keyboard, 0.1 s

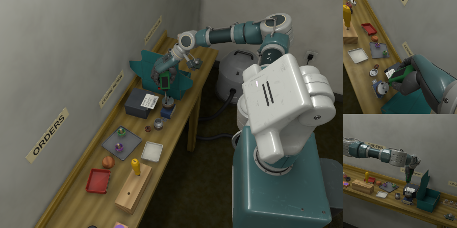R -31 934 860, 0 100 0, -98 0 -19, 35, tips 19 22 124, 21 73 125, 3 71 125, -13 69 121, -28 68 109. Base. Camera 1185, 0 81 59, 100 0 0

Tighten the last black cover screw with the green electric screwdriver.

> x15
